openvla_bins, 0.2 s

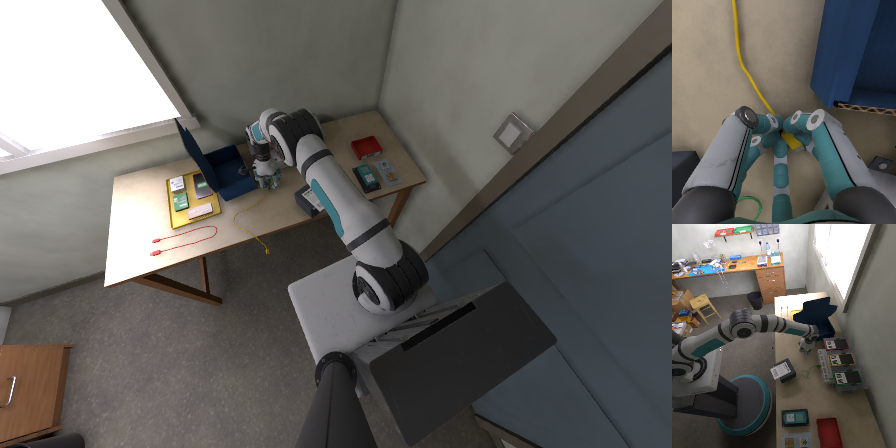R -300 -179 1023, -6 60 80, 32 -75 58, 19, tips 0 -15 144, 11 -3 142, 15 12 145, -15 11 145, -13 -4 142. Base. Camera 1692, 0 -46 -89

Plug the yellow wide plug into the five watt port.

128 126 125 128 128 128 45 128 128 128 128 128 129 128 129 128 128 130 129 128 128 128 128 128 128
